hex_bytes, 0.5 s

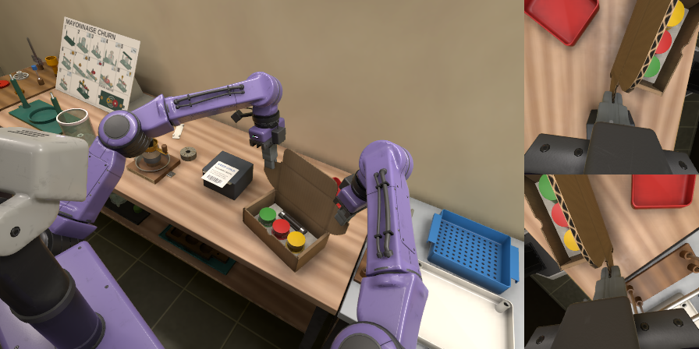R 228 565 463, -11 98 17, 84 0 54, 2. L 61 566 648, 17 98 -13, -62 0 -79, 2. Base. Camera 721, 4 69 73, 100 -6 0

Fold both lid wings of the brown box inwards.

8187668017117FFC9CF718188998078E37FD37EF71800800800
